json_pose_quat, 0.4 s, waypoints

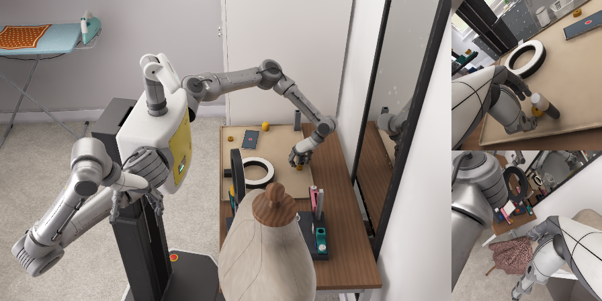R 129 -426 571, -3 -23 -97, 76 63 -17, 104, tips 9 -10 133, 25 112 135, 7 113 135, -11 113 131. L 523 429 51, 0 0 -100, 88 47 0, 44, tips 14 -21 134, 25 -81 135, 7 -81 135, -11 -44 72. Base. Camera 588 -1190 1515, -19 73 -65, 98 22 -4
{"right": {"position": [0.129, -0.426, 0.571], "rotation": [0.032, 0.415, 0.903, -0.110], "gripper": 0.104, "thumb": [0.009, -0.010, 0.133], "index": [0.025, 0.112, 0.135], "middle": [0.007, 0.113, 0.135], "ring": [-0.011, 0.113, 0.131]}, "left": {"position": [0.523, 0.429, 0.051], "rotation": [0.000, -0.514, -0.858, 0.000], "gripper": 0.044, "thumb": [0.014, -0.021, 0.134], "index": [0.025, -0.081, 0.135], "middle": [0.007, -0.081, 0.135], "ring": [-0.011, -0.044, 0.072]}, "base": [0.000, 0.000, 0.000]}

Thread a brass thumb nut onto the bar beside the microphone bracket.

{"left": {"position": [0.521, 0.432, 0.020], "rotation": [0.002, -0.513, -0.859, 0.000], "thumb": [0.014, -0.020, 0.134]}}
